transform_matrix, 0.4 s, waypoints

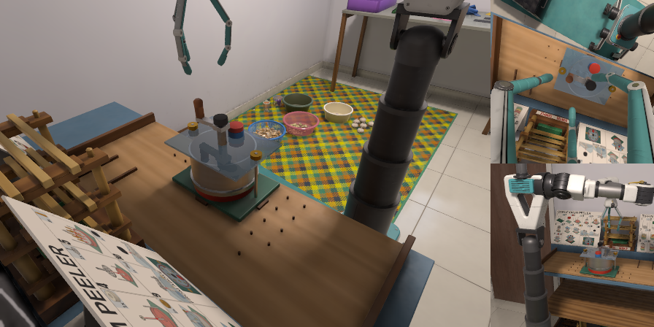R 409 -363 333, 1 0 -100, 16 99 0, 85, tips 0 -49 200, 42 24 200, -42 24 200. Base. Camera 866 172 567, -60 -53 -60, -65 76 -2
matrix: -0.988 0.156 0.010 0.409 0.156 0.988 -0.002 -0.363 -0.010 0.000 -1.000 0.333; gripper: 0.085; thumb: 0.000 -0.049 0.200; index: 0.042 0.024 0.200; middle: -0.042 0.024 0.200
base: 0.000 0.000 0.000

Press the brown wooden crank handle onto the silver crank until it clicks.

matrix: -0.988 0.155 0.004 0.395 0.155 0.988 -0.001 -0.358 -0.004 0.000 -1.000 0.384; gripper: 0.090; thumb: 0.000 -0.051 0.200; index: 0.044 0.025 0.200; middle: -0.044 0.025 0.200
